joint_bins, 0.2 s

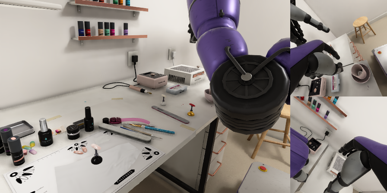R joints 102 11 -85 110 62 -99 95, 660 69 299, 0 0 -100, 100 0 0, 168, tips 26 -18 216, 37 182 218, 7 183 219, -22 184 213, -49 181 180. L joints 40 41 -22 127 80 -95 -16, 565 246 180, 0 0 -100, -27 96 0, 0, tips 36 -100 205, 36 -158 219, 9 -70 112, -17 -66 103, -35 -67 95. Torso joints 408. Camera 234 1041 314, 61 -71 -36, -75 -66 4

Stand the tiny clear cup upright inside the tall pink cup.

done
